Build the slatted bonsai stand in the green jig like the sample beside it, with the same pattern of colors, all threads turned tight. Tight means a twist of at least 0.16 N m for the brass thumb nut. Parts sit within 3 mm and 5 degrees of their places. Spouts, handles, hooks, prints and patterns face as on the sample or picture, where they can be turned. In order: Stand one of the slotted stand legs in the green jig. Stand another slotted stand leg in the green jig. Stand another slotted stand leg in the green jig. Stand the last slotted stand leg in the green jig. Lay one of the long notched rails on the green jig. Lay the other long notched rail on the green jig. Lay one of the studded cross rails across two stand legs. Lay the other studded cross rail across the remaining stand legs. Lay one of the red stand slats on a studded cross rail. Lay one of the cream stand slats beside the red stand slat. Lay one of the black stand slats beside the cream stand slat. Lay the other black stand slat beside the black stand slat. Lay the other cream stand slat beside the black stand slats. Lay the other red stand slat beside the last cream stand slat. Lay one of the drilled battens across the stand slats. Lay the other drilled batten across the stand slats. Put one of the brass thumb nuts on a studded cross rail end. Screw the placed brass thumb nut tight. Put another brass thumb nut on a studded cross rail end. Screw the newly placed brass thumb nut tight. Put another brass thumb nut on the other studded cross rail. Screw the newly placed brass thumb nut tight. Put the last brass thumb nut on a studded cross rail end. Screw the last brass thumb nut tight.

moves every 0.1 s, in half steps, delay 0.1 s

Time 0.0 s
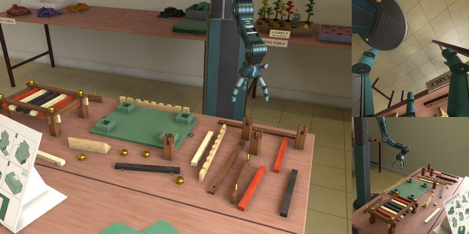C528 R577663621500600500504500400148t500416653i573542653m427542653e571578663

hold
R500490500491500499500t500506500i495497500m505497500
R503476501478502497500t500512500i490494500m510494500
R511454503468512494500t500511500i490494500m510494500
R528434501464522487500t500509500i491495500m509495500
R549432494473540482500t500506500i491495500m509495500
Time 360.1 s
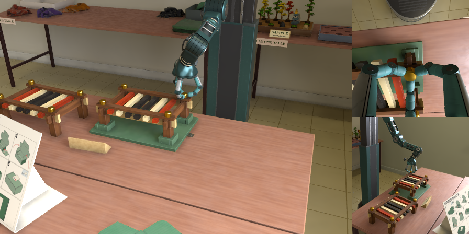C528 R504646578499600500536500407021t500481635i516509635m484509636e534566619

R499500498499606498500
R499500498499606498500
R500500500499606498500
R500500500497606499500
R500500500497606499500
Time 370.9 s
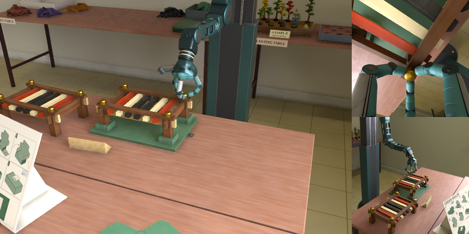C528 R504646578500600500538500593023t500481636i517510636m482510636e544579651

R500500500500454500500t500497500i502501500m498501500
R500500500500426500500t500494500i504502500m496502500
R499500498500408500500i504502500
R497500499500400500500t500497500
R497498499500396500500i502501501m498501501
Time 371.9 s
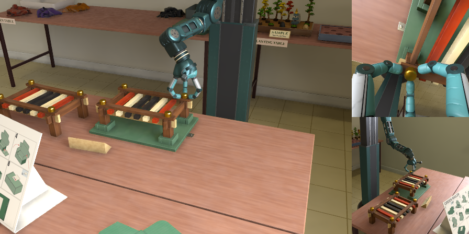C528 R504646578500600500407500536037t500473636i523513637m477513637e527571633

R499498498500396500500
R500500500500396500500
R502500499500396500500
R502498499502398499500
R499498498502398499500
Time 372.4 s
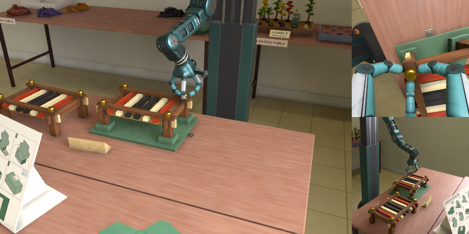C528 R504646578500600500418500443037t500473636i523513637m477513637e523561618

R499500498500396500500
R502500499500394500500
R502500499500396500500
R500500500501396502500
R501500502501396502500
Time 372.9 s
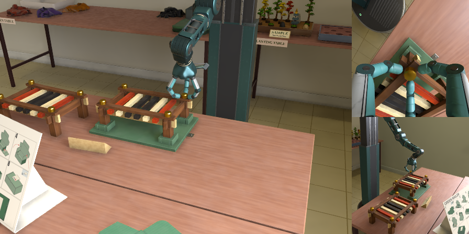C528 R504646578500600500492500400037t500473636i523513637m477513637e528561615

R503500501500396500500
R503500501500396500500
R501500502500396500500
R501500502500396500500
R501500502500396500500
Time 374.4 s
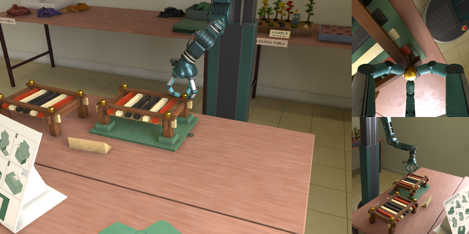C528 R504646578499600500600501503031t500476636i521512637m479512637e544577640

R500500500500510500500t500501498i496498497m504498497
R500500500500540500500t500503496i495497494m506496494
R499500498499578498500i495497497m506496496
R499498498499598498500t500505498i495497497m507496496
R499498498500604500500i495497498
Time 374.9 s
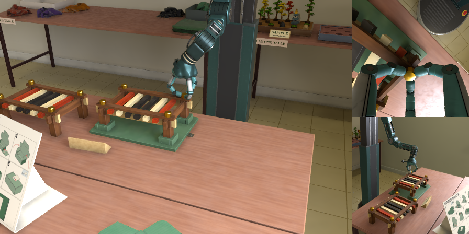C528 R504646578500600500596500472022t500480635i516509635m483510635e542575635

R500498500502604499500
R500498500502604499500
R500498500500604500500
R500498500500604500500
R498498501500604500500
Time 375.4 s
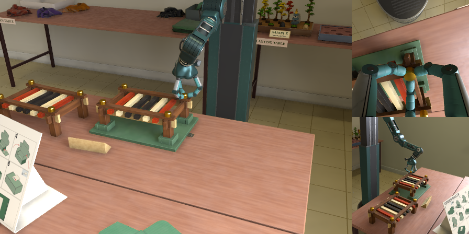C528 R504646578500600500520500402021t500481635i516509635m483510636e531564617

R498498501500604500500
R498498501500604500500
R500500500500604500500
R500500500500604500500
R500498500498604501500
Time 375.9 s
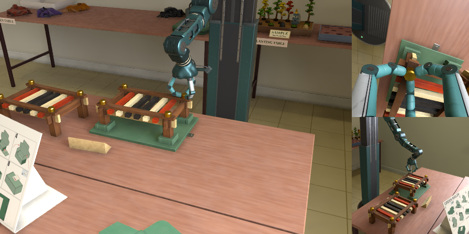C528 R504646578499600500437500422021t500481635i516509635m483510636e524560616

R501500502498604501500
R501500502499604498500
R501500502499604498500
R500500500500604500500
R501500502498604501500
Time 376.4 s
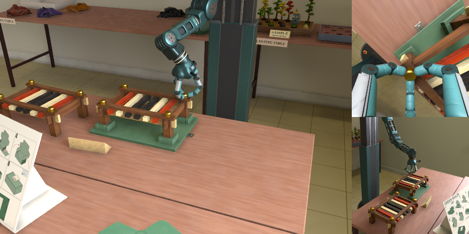C528 R504646578500600500400500509021t500481635i516509635m483510636e525569629

R501500502498604501500m506495496
R501500502500604500500m506495496
R503500501501604502500m506495496
R503500501501606502500m506495496
R502500499501604502500m506495496
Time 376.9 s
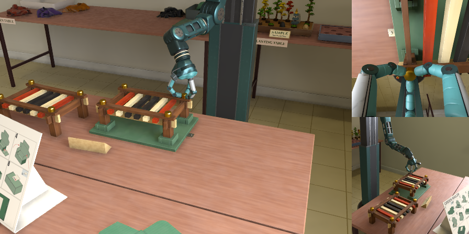C528 R504646578500600501461499592021t500481635i516509636m483510636e538578646

R502500499499598503500m506495496
R502500499499590503500m506495496
R500500500499570503500m506495496
R499500498501536502500i495496497m506495496
R499500498501510502500i495496497m506495496
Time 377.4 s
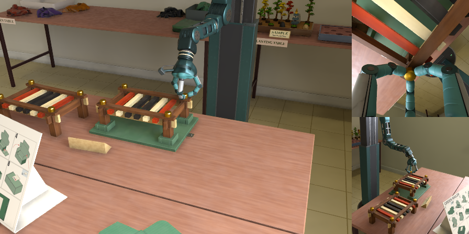C528 R504646578500600499538500593021t500481635i516509636m483510636e544579651

Rt500503498i496497498m505495497
Rt500503499i498498499m503496498
Rt500502499i499499499m502498498
R500500500502496499500t500501500i499500500m501500500
R501500502502494499500t500499500i501500500m499500500
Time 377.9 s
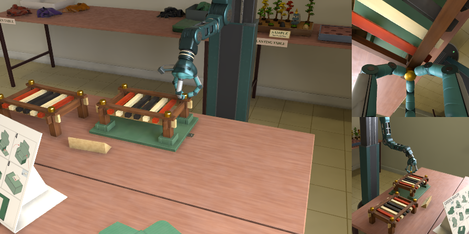C528 R504646578500600500538500593022t500481636i517510636m483510636e544579651

R501500502500494500500t500498500m499501500
R502500499500480500500t500498499i502501499m498501499
R500500500500448500500t500497499i502501499m498501499
R500500500500422500500t500495500i506503500m496502500
R500500500500408500500t500495501
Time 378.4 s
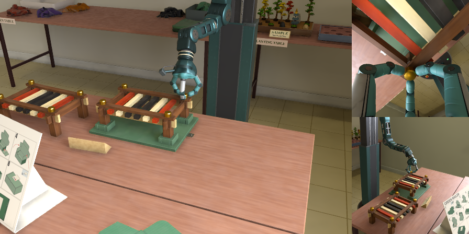C528 R504646578500600500511500599028t500477635i519511635m480511636e543579650

R498500501500400500500t500497501
R497500499500396500500i501501501
R497500499500396500500
R499498498500396500500
R499498498500396500500
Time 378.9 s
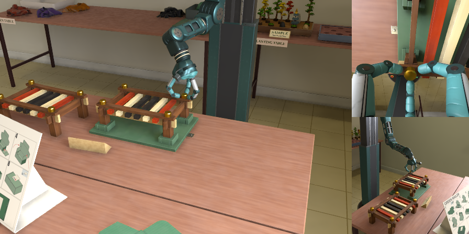C528 R504646578499600500426499567036t500473636i523513637m478513636e534576641

R500500500502396499500m499500500
R500500500502396499500
R499498498501398497500
R500498500502398499500
R500498500500396500500
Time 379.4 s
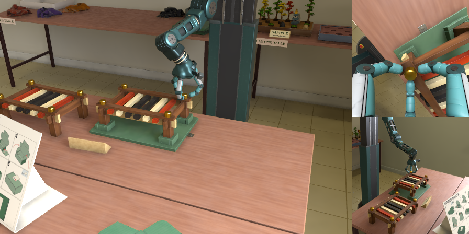C528 R504646578499600500406499467037t500473636i523513637m477513636e523565623

R502500499500396500500
R502500499500396500500
R502500499502398499500
R502498499502398499500
R499498498500396500500
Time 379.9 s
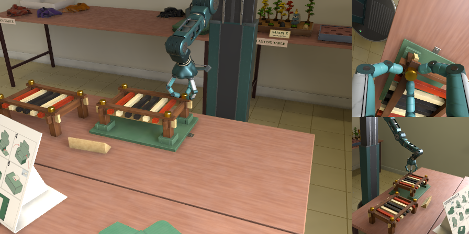C528 R504646578500600500465500406037t500473636i523513637m477513636e525560615

R500500500500396500500
R501500502501398502500
R503500501501398502500
R502500499500396500500
R500500500500396500500
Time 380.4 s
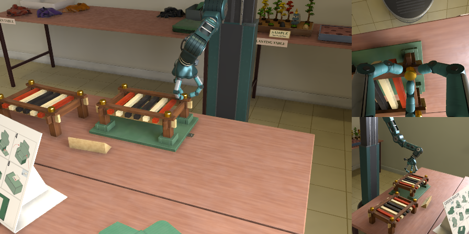C528 R504646578500600500565500424037t500473636i523513637m477513636e537569624

R501500502500396500500
R501500502500398500500
R501500502500404500500
R501500502501440502500
hold
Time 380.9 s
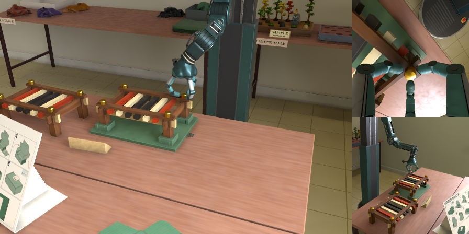C528 R504646578500600501600500496037t500473636i523513637m477513636e543576637

R500502500498498501500
hold
hold
hold
hold
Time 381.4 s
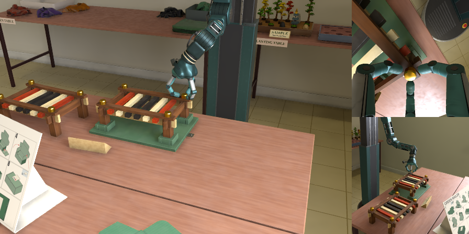C528 R504646578499600500600501500037t500473636i523513637m477513636e543577640

R500500500500502500500t500505500i495497500m504498500
R500500500500504500500
R500500500500506500500t500504500m504498500
R500500500502512499500t500503500i495497499m504498500
R502500499499546498500t500503500i495497500m504498500
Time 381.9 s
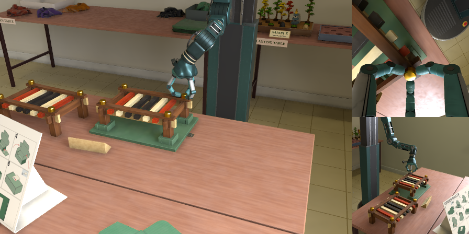C528 R504646578499600500600501496027t500478636i518511637m481511636e543577639

R502500499499582498500t500503500m504498500
R499500498500598500500t500502498i496498497m505497497
R497500499502602499500t500510492i486492488m515491488
R498500501502604499500t500517487i478487479m523487479
R498498501500604500500t500519487i476486477m525486477
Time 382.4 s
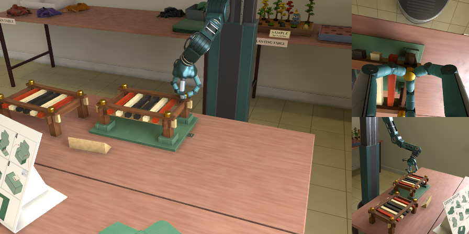C528 R504646578500600500567500426021t500481635i515509636m483510636e539571626

R498498501500602500500t500518487
R498498501500602500500
R498498501500602500500t500517488i477487479m523486479
R498498501500604500500i477486478
R500498500500604500500t500518487i476486477m525486477
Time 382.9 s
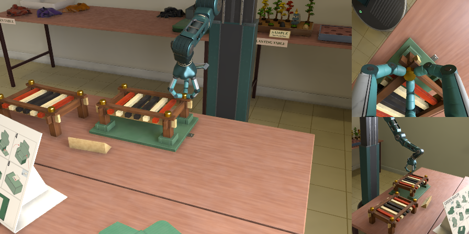C528 R504646578500600500467500405021t500481635i515509636m483510636e526560615

R500498500500604500500
R499500503500604500500
R499500503500604500500
R501500504500604500500t500520484i478487478
R501502504500606500500i479488480m525485476
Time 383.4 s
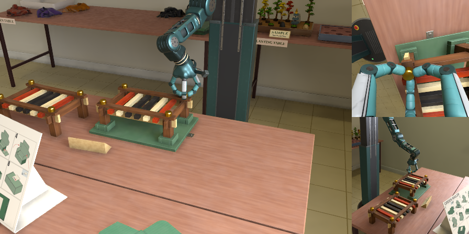C528 R504646577499600500404499472020t500478637i512507634m483510637e523564623

R504502505498608501500
R506502506498604501500i482489482m525485475
R508502506497578499500t500523482i482489483m525484475
R508502504497552499500
R509504501500540500500m525484475
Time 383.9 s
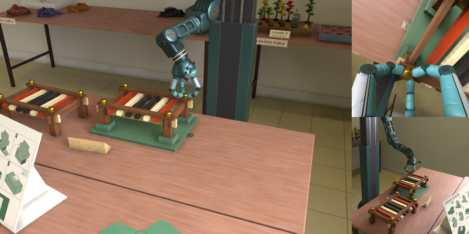C528 R503645578500600500410500543020t500478637i512507634m483510637e528572634

R509504501500538500500i481488483m524484475
R509504501500538500500i482489484m524484475
R511504501500542500500i483489485m524483475
R513506500501566502500t500524481i484490486m524483475
R511506501501592502500t500523480i483489485m524483475
